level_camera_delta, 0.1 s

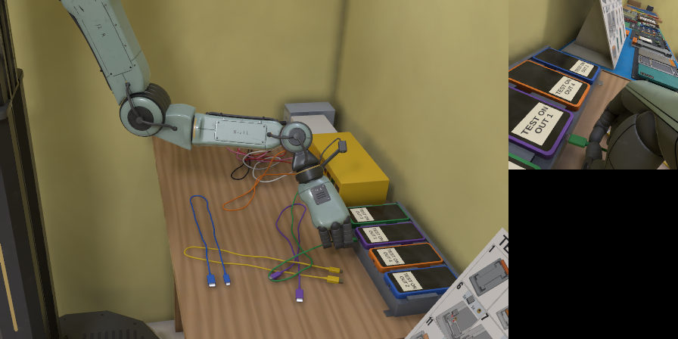R 242 792 1085, 32 94 10, 22 2 -98, 0, tips 22 47 129, 25 64 131, 8 53 85, -13 49 76. Base. Camera 830, 2 49 87, 100 -5 0

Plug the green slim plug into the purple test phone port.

R504500501t501504498i501497498m500500500r500500499 B500500500
